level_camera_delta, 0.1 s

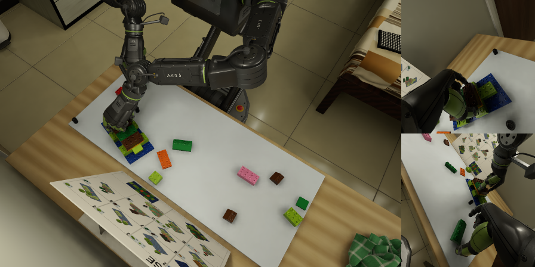R -192 817 676, 0 100 -1, -8 -1 -100, 56, tips 15 -2 124, 15 95 125, 6 44 74, -10 40 66, -22 39 59. L -236 813 452, 0 100 -1, 78 0 63, 37, tips 15 -12 124, 16 -84 125, 6 -45 63, -10 -43 56, -22 -41 51. Base. Camera 877, 3 89 46, 100 -3 0

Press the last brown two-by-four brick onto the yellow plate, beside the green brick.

R500500500500500500501i499500500m500500500r500500500l501500500 L501509500500500500485t502462490i503538490m500500500r500501500l500500500 B500500500
